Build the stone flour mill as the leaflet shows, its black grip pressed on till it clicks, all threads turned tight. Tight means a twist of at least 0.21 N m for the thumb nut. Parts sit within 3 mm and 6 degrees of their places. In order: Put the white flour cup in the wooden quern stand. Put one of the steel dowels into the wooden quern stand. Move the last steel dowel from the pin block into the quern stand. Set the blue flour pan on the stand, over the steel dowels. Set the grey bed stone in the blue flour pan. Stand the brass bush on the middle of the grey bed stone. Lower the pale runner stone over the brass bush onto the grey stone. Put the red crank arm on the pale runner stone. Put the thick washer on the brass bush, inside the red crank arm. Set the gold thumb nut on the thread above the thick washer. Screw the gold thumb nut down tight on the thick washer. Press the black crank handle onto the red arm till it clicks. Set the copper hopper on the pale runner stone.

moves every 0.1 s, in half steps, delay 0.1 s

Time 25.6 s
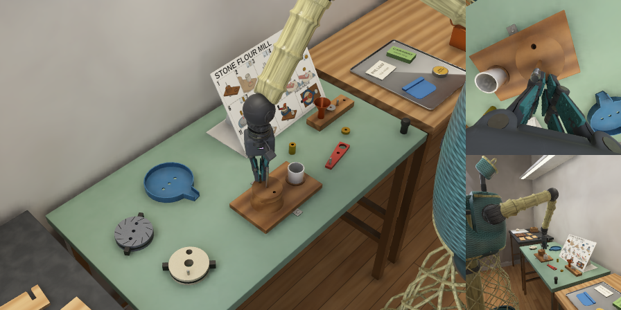C543 R507795545500600500400500490007e570644590

R500510500
R500508500
R501506498
R501510498
R500512500
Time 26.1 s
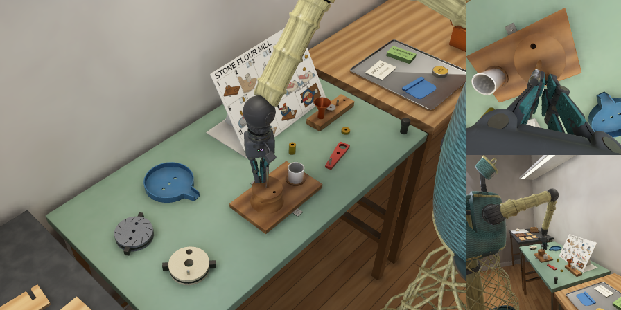C543 R507796545500600500400500490007e569645590

R500514500
R500518500
R503520500
R500500500
hold
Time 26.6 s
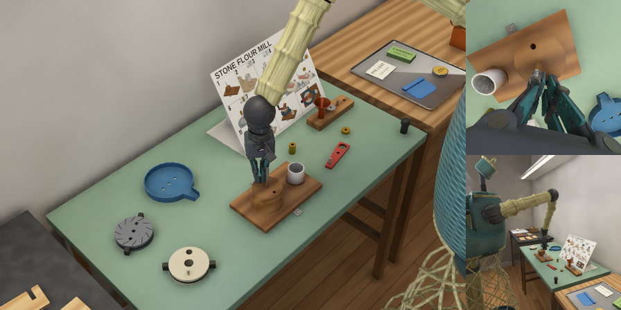C543 R507796545500600500400500490007e570646590

hold
R500500500500500500500
hold
hold
R500500500500500500513
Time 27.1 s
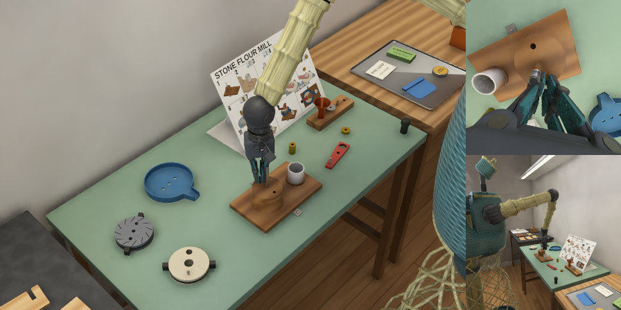C543 R507796545500600500400500490007e570646590

hold
R501500498
R501500498
hold
hold
R500478500
